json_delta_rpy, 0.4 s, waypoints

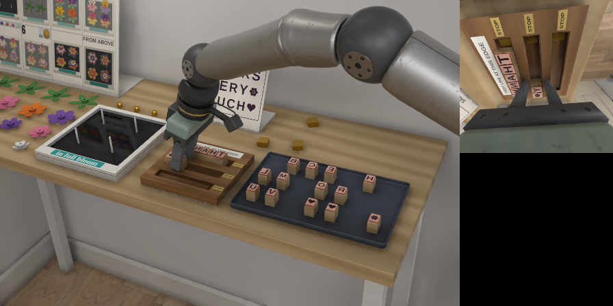R 775 -130 35, 29 0 -96, 1 100 0, 35. Base. Camera 204 720 705, 40 -74 -55, -89 -45 -4

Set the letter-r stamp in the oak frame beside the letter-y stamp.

{"arm": {"position": {"x": -5.9, "y": -0.6, "z": 18.8}}, "base": {"forward": 0.0, "left": 0.1, "turn_left": 0.0}}
